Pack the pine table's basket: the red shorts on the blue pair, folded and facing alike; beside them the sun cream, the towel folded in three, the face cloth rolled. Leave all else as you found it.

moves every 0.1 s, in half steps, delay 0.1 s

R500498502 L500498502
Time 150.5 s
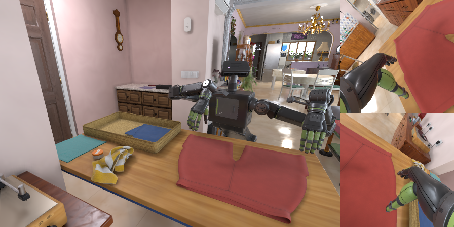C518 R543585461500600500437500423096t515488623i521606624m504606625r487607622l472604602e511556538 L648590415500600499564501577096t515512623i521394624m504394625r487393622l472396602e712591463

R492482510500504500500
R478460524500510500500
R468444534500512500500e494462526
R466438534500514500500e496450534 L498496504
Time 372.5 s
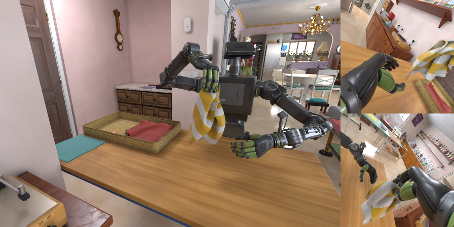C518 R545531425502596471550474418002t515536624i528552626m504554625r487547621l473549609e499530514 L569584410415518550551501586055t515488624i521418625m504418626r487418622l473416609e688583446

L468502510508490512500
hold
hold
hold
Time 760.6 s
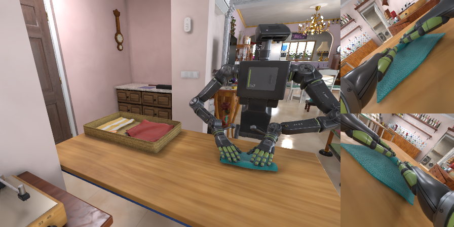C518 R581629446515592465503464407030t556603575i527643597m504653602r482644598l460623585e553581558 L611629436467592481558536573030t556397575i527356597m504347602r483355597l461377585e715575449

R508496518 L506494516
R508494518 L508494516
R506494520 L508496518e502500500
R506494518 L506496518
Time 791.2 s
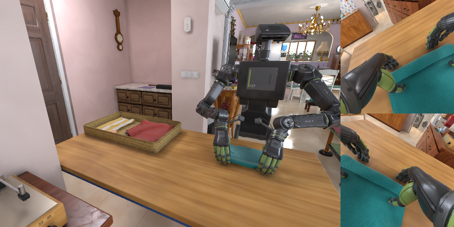C518 R574619435523597487458498409063t515508625i521586626m504586625r487587621l472589609e562586539 L606619418477597512551502586063t515492625i521414625m504414625r487414622l473412609e707568443

R500496500i500488500m500488500r500488500l500489500 L500498498498500502500i500512500m500512500r500512500l500511500
R500496498498500500500t500510500i500488500m500488500r500488500l500490499 Lt500490500i500512500m500512500r500512500l500511500
Rt500508500i500494500m500495500r500495500l500496500 L500498498t500491500i500505500m500505500r500505500l500504500
R500498498t500503500i500495500m500496500r500495500l500495500 L500498498t500497500i500504500m500505500r500504500l500504500
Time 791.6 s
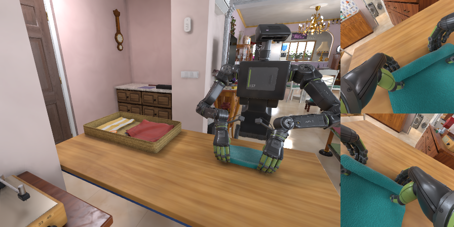C518 R574619435522597486458496409039t515519625i521573626m504573625r487574621l472576609e562586539 L606619418475596510551504586039t515481625i521428626m504427625r487427622l473425609e707569443

R498498498t500504500 L498498498t500496500
R498498496t500504499i500496499m500497499r500492500l500491500 L498498498498500500500t500496498i500505499r500508500l500508500
R500498498498500502500t500510498i500493499m500496499r500493500 Lt501489497i500507498m500504499
R500498498t501511497i500493498m500495499r500494500l500494500 L498498498t501489498i500507499m500504499r500507500l500506500
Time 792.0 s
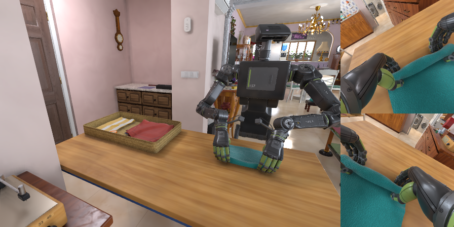C518 R574619434522596486458496409029t515525625i521568625m504569625r487568621l472570609e562586539 L606619417476596510551504586029t515476625i521432625m504432625r487432622l473430609e707569443

R500498498t500506498i500496499r500497500l501497500 Lt500494499m500503499
Rt500501500i500499500r500497500l500497500 L498496498498500502500t500499500i500501500m500501500r500502500l500502500
R500498498t500497501 Li500501500m500501500r500502500l500503500
Rt500496502i500501501m500500501 L500498498t500503501i500500501r500502500
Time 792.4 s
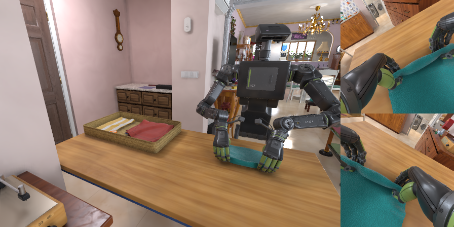C518 R573619433521597485458495409015t516533622i521562624m504564624r487562622l472563609e563586538 L605618416475596509551505586015t516467623i521439624m504435624r487439622l472436609e706569443

R500498500r500498500l500498500 Lt499503501i500499501
Lr500502500l500501500
Ri500499500m500499500r500498500l501498500 Lm500501501l500502500
Rm500498500r500498500 Lt500501501
R500496500498500500500l500499500 Lr500501500
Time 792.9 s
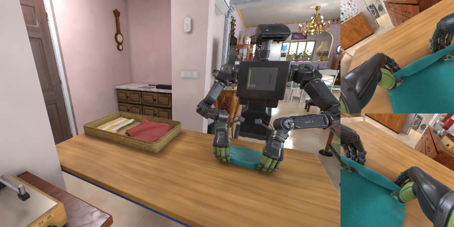C518 R573619433521597485458495409019t516529624i521563625m504563625r487559622l472560609e563586538 L605618416475596509551505586019t515470624i521438625m504436625r487442622l472440609e706569443

R500494500l500499500 L500496500498498500500i500501500r500501500
R500490498496498502500r500499500 L498492498496498502500m500501500r500502500l500501500
R500488496494498502500i500499500l500499500 L498490498496500502500t500499500i500502500
R498490496492500502500 L498490498496500502500m500501500l500501500
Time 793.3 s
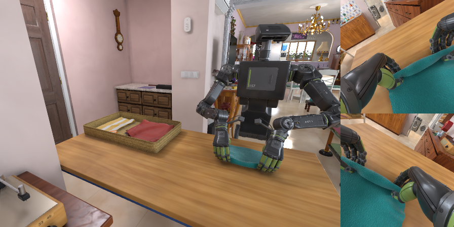C518 R573618432521596483459493409018t515529624i521562625m504562625r487557622l472559609e563586538 L604618415474596507550507586019t515471625i521438625m504437625r487443622l472441609e706569443

R496494492490500504500 L496492494490500506500m500501500r500501500l500501500
R494496490486500506500 L496496492486500508500l500501500
R494498488484500508500 L496498490484500508500t500499500i500501500m500501500r500501500
R494498488482500508500 L496498490484500510500l500501500
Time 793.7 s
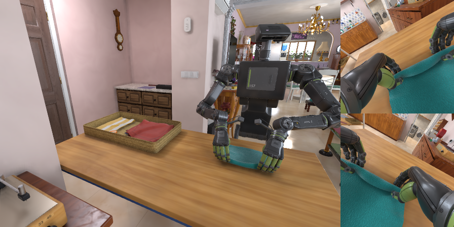C518 R572617430517595475459484410018t516529624i521561625m504562625r487557622l472559609e563587539 L603617413470595500550516585017t515470624i521440625m504438625r487444622l472442609e707570444

R494498486482500508500e504506508 L496500490484500510500m500501500
R496498488482500508500e506506508 L496500490484500510500t500499500i500501500r500501500
R496498490482500508500 L494498492482500510500m500501500l500501500
R496498492480500508500 L496498492480500510500
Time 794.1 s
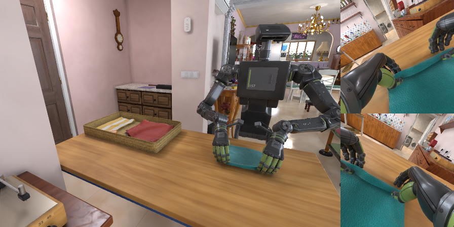C518 R570617426512592463461470413017t516529624i521561625m504562625r487557622l472559609e564588541 L602617410463592489548530582015t515469624i521441625m504439625r487445622l472443609e708573447

R496500494480500508500t499496500i500507500m500506500r500506499l500512500 L498502494480500510500t500499500i500501500m500501500r500501500e504518516
R498500494480500508500l499511500 L498502494482500510500l501501500
R500500496488500506500r500507500l500509500 L498500496488500508500
Rm500502500r500508501l501504500 Lt500499500i500501500m500501500r500501500
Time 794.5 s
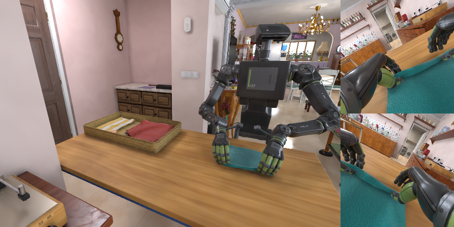C518 R569617424506586450463456418026t515526624i521567625m504567625r487562621l472568610e568591544 L601617408457587477546544577013t515469625i521442625m504440625r487446622l472444609e708577450

Rt500499500 Ll500501500
hold
Lt500499500i500501500m500501500r500501500
R500498500508500496500 Ll500501500
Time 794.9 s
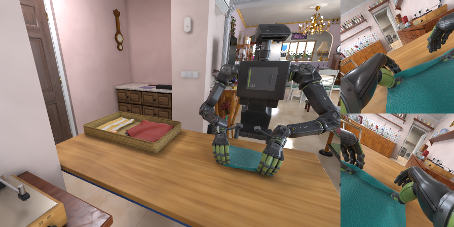C518 R569617424506586450463455419028t515525624i521568625m504568625r487568622l473571610e569591544 L600617408456586476545545577012t516468625i521442625m504441625r487447622l473445609e709578451

R500500500518500492500 Lt500498500
R498500498522500490500 Li500501500m500501500r500501500
R498500498524500490500 Ll500501500
R498500498524502490500t500499501 Lr500501500
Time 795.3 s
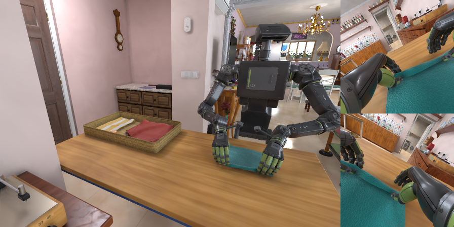C518 R569618424511591461461468414028t515525624i521568625m504568625r487569622l473571610e566589541 L600617408456586476545545577010t516467625i521443626m504442625r487448622l472446609e709578451

R500502498524502490500 Lt499498500i500502500m500501500r500501500l500501500
R500502498524500490500
R498502496524500490500 Lm500501500r500501500l500501500
R498500498516500492500 Lt500498500i500502500m500502500r500502500l500502500
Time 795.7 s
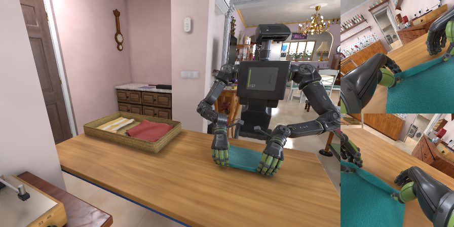C518 R569619423518596478459487410028t515526625i521568625m504568625r487569622l473571610e563584533 L600617408456586476545545577008t515466625i521444626m504443625r487449622l472447609e709578451

Rt500499500
Lt500497499i500502499
Lt500496499i500503499m500502500r500502500l500501500
Ll500501500
Rt500503500i500499501m500498500r500497500l500498500
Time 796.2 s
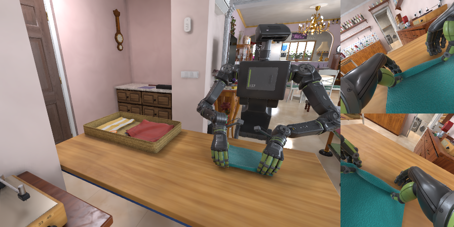C518 R569619423521596483458493409028t515526625i521568625m504568625r487569622l473571610e562582530 L601617408456586476545545577006t515466625i521445626m504445626r487451622l472449610e709578451

R502498502t500506500i500490501m500495500r500495500l500490500
R504498506498500502500i500490500r500495500
R506498508t499506499m500495500r500495500l500494499
R504498508496500502500t499505499m500495500r500495500l500498499
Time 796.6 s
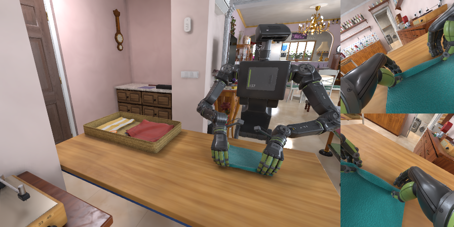C518 R569619424520596482458492409016t516531625i521560626m504564625r487564622l473562610e562583531 L601617408456586476545545577005t515466625i521446626m504446626r487452622l472450609e709578451

R504498508t500502500m500498500r500494500l500498500
R504498508498500502500t500503499i500497499r500493500l500496500
R504498506496498502500t500504499i500496499m500500499l500495500
R502498506492498504500r500496500
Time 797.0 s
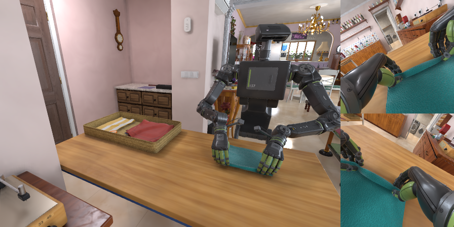C518 R570619425519596480459490410009t515535624i521557625m504561625r487557622l472559609e562584533 L601617408456586476545545577005t515466625i521446626m504446626r487452622l472450609e709578451

hold
hold
hold
R502496502490500504500 L502498504496500502500
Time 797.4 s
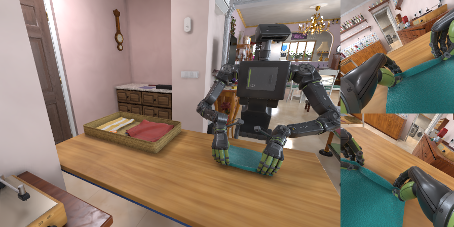C518 R570619426518596477459486410006t515537623i521555625m504560624r487554622l472556609e563585535 L601617408456586476545545577005t515466625i521446626m504446626r487452622l472450609e709578451

R504496506480500508500t500502500i500498500 L502496506494500504500t500493498i500504499m500502499
R506496510476502510500 L504496508492500504500t500492498
R506496508476502510500l500499500 L504496506492500504500t501492498i500505499
R506498506478500510500t500502499m500498500r500499500 L504498504494500504500
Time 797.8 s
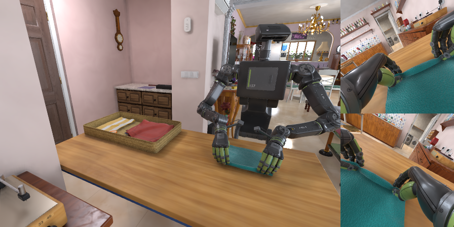C518 R570618426512593464460471413005t515538624i521555625m504560624r487554622l472556609e564588540 L601617409454584472544549575003t515465625i521446626m504446625r487452622l472450609e710580453

R504498506478500510500 L502498504492502504500t501492498l500501500
R504498508478500508500t500501500l500499500 L502498506490502504500m500502499
R504498508480500508500 L504500510490500506500r500501499
R504500508480500508500m500500501r500499500 L506498510490500506500
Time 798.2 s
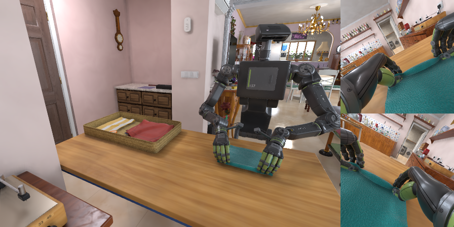C518 R570618427506586450463455419004t515538623i521555625m504559624r487553622l472555609e569592546 L601617409451581467543555571003t515464625i522447626m504446625r487452622l472451609e711582455

R506500508480500508500t501500500l500499500 L506500510490500506500
R506500508482500508500t500499500i500499500 L504500508490500506500
R504500508482500510500r500499500 L504500510490500506500
R504500508480500508500 L504498508490500506500
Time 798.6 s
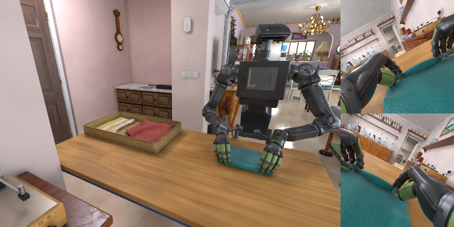C518 R571618428500579438466442426004t515537624i521554625m504559625r487552622l472554609e576596551 L602617411447576461540562567003t515464625i522447626m504447625r487453621l472451609e712585460

R504500508482500508500 L504498508490500506500
R502498506488500506500t500499500 L504500506i499505498
R502498502
hold
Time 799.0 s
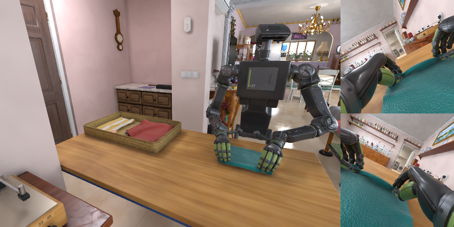C518 R571618429497572430469433433005t515536624i521554625m504559625r487552622l472554609e584599555 L603616412445572458538567564003t515464625i521447626m504446625r487453621l472451609e713588463

hold
R500494502520500490500 L502498504518498490500e500478472
R502492506538500482500t500496501i500505501m500504500r500505500l499505501 L504498508536498482500t500498499i500499500m500497500r499494501l499494501
R500494508544500480500t500489501i500513501m500510500r500511500l499514501 L504498510542500478500t500508500i500487501m500488501r500486501l498485501
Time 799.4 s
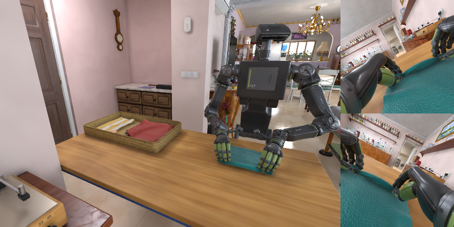C518 R571617429500578437466441427005t515536624i521554625m504559625r487552622l472554609e580598554 L603617412449578464540559570003t515464625i521447626m504446625r487453621l472451609e713587461

R504496510540500482500t500485500i500517500m500512500r500523501l500518501 L504498510538500478500t500515500i500483500m500487500r500476501l499477500
R506492512532500486500t500487500i500514500m500511500r500517500 L504492512530502482500t500515500i500484500m500484500r500483500l501483500
R508494514526498490500t500490500r500511499l501508499e466476478 L506492514524502486500t500511500i500490499r501491499l501491499e494468468
R506494514522498492500t500493500l501505499e472480480 L508494514520500488500t500507499r501494499l502494499e494474474
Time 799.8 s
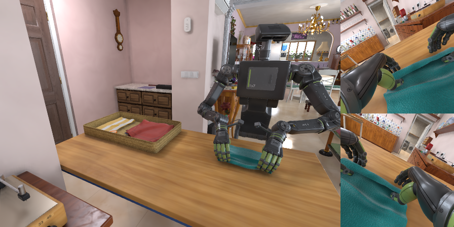C518 R573618432511591460460467414034t515522624i521571626m504572625r487572622l472572610e567591548 L604617415461591486548533581032t515477625i521430626m504431625r487431622l471429610e712578452

R506494512518500492500t500495500e482486484 L508494512518500490500e494480480
R506494512516500492500t500499500i500501500 L506494514516500492500t500501500e496484486
R506494514514500494500t500502500 L506494512514500492500
R506494512512500496500t500503500 L506496512512500494500t500499501
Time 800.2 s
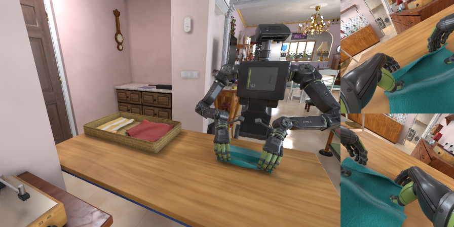C518 R574617435516595473459482411041t515517624i521573626m504573625r487574621l473575609e562587545 L606617418468595497550519585040t515481624i521427625m504427625r488426621l473424609e711573447

R506494510510500496500 L506494510510500496500t500499500
R504494506506500496500 L504496506506500496500
L502496502
R500498500
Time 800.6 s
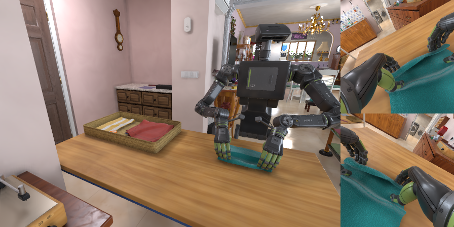C518 R575617436519596479459488410039t515520624i521573626m504573625r487574621l473575609e561586544 L607616420472596503550512586038t515480624i521427625m504427625r488426621l473424609e710572446

hold
hold
hold
R502498502496500502500i500498500r500495500l500496500 L502500502496500502500i500501500r500505500l500505500
R502500502492500506500t500505499i500496499m500499499r500493500l500494500 L502502502492500504500t500495500i500503500m500502500r500506500l500506500
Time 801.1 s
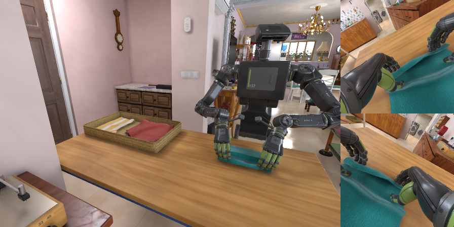C518 R575617436519596478459488410039t515520624i521573626m504573625r487574621l473575609e561586543 L607616420471596503550512586038t515480624i521427625m504427625r488426621l473424609e710572446

R502502504490500506500t500503500i500498500m500497500r500498500l500499500 L502502504490500506500t500494499
R502502504490500506500t500504500i500498500m500499500r500497500l500497500 L502502504490500506500i500503499r500503500l500503500
R502502504488500506500t500500501i500501500m500498500r500503500l500502500 L502502502490500506500t500496499i500503499m500502499r500503500l500503500
R502502504488500504500m500499500 L502502502488500506500
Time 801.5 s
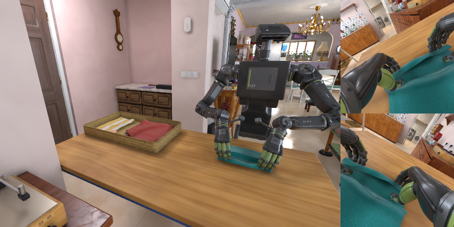C518 R575617436515595471459479411032t515524624i521570626m504572625r487569621l472571609e562588546 L607617420467594496550521584030t515474623i521430625m504429625r488432621l472430609e712574448

R502502504490500504500 L502502504488500506500m500502500
R502502502490500504500 L502502504490500506500
R500500496 L500502498r500501500l500501500
R496500490i500499500 L496500490t500501501
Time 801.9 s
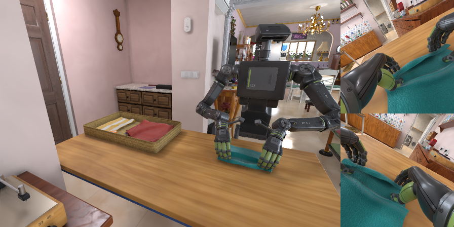C518 R575618436512593464460472413033t515523625i521571625m504571625r487571621l472573609e564590550 L607617420463592489548529583027t515473623i521432625m504431625r488434621l472432609e714576450

R494500488 L494498488t500502501i500500501
R494498488 L494498488r500501500l500501500
R492498488 L494498488r500502500
R494498488t499500499 L494498488i500501500m500501500l500502500
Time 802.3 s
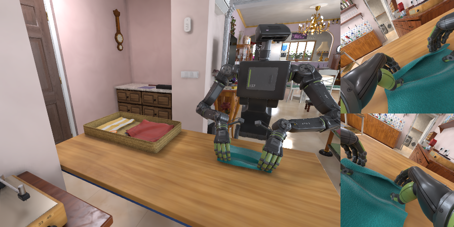C518 R574618433512593464460472413033t515523625i521570625m504571625r487571621l472573609e564589548 L606618417463592489548529583028t515474624i521431625m504431625r488435621l472433609e712576450

R494498488 L494498490
R494498486 L494498488
R494498486 L494498488
R494498488 L494498490
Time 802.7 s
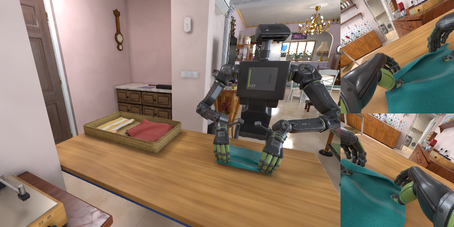C518 R572618430512593464460472413033t515523624i521570625m504571625r487572621l472573609e564589545 L604618414463592489548529583028t515474624i521432625m504432625r488437621l472435609e710576449

L498498494
hold
Rt500500501
hold
R500498500t500493501i500507500m500507500r500506500l500507500 L500498500
R500498498506500498500t500491500 L496496500506502496500t499503500i500498500m500498500r499497501l500496500
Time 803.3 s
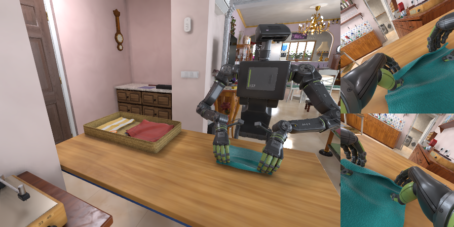C518 R571618429512593464460472413033t515523624i521570625m504571625r487572621l472573609e564588543 L603618413463592489548529583028t516474624i521432625m504432625r488437621l472435609e709575449

R498496496514498494500t500491500 L492494500514506494500t499506500i500494500m500494500r499490501l500490500e486474478
R498494494518498492500t500493500 L490494500516506494500t500509500i500491500m500491500r500487500l500488500e484470476
R496494494518498492500 L490494500516506494500l500489500
R498494496512498496500t500501500 L484496504512508496500r500494499
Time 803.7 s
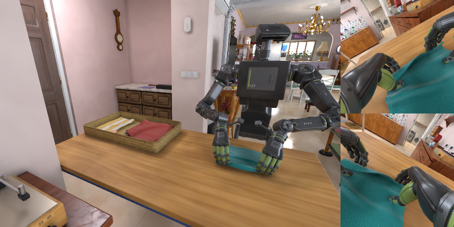C518 R571618428516595472460481410048t515514625i521577625m504577625r487577621l472580609e562585539 L602617413467594497552521583038t515480624i521427625m504426625r487428622l472427609e707571445

R498496498508500498500t500503500 L476496506508510502500r500497500
R500498498506500498500 L474498508508510504500
R500496498504500498500 L474498508508510504500
R500498498506500498500 L474500508506510506500
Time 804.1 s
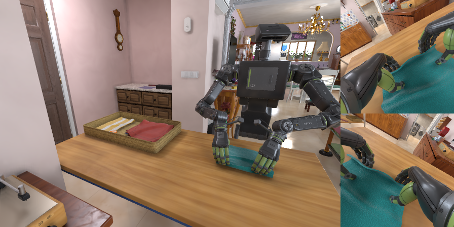C518 R571617427519596480460489409047t515515625i521577625m504578625r487577621l472580609e561583535 L597617414467594507557514581046t515484624i521423625m504423625r488422622l472420609e703569443

R498498498506500498500 L476498506506508506500
L486498504
L496496504500502500500
hold
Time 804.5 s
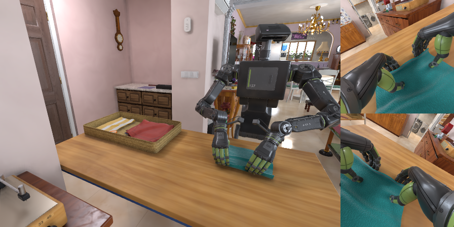C518 R570618427520596483460492409047t515516625i521577625m504578625r487577621l472580609e560582533 L592617415465593513561512578046t515484624i521423625m504423625r488422622l472420609e700568443

hold
R500498500t500505500i500495500m500495500r500495500l500495500 L510500494498496498500t500495500i500505500m500505500r500505500l500504500
R500500498 L520500488498490494500
R500500496498500500500t500505500i500495500m500495500r500495500l500495500 L524500486498488492500t500495500i500505500m500505500r500505500l500504500
